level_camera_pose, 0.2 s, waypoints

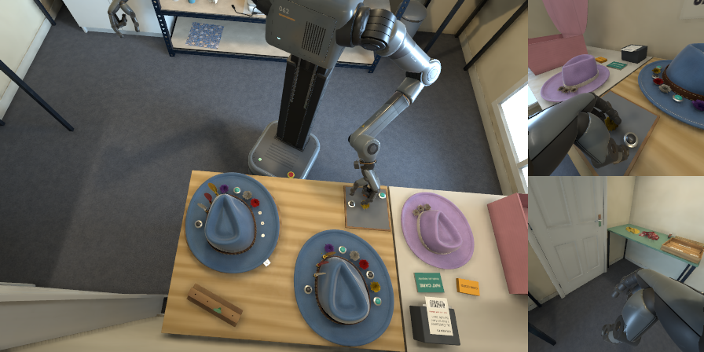R -520 832 985, 27 86 -43, -92 10 -38, 31, tips 17 14 123, 26 79 125, 6 44 75, -13 40 67. L 424 1062 366, -35 87 -35, -81 -10 57, 23, tips 17 -20 123, 26 -73 125, 6 -44 75, -13 -40 66. Base. Camera 1963, 3 92 39, 100 -4 0
R370708496527586457408510462031t500500500i500500500m500500500r500500500 L606765342465587465419490557023t500500500i500500500m500500500r500500500 B500500500

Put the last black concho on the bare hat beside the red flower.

Ri500499500 L604768339465587465419490557023
